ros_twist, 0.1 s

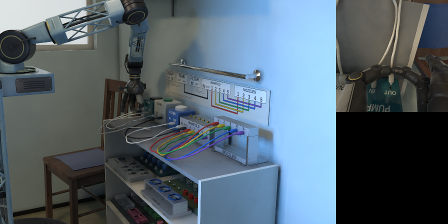R 687 174 44, 0 0 -100, -1 100 0, 0, tips 0 -12 159, 30 95 176, 0 8 161, -30 94 176. Camera -270 -1702 491, 52 83 -21, 85 -53 0

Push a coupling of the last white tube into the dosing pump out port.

twist: {linear: {x: 0.019, y: -0.002, z: 0.001}, angular: {x: 0.00, y: 0.00, z: 0.00}}
gripper: {position: 0.000}
thumb: {thumb_x: 0.000, thumb_y: 0.000, thumb_z: 0.000}
index: {index_x: 0.000, index_y: 0.000, index_z: 0.000}
middle: {middle_x: 0.000, middle_y: 0.000, middle_z: 0.000}
ring: {ring_x: 0.000, ring_y: 0.000, ring_z: 0.000}
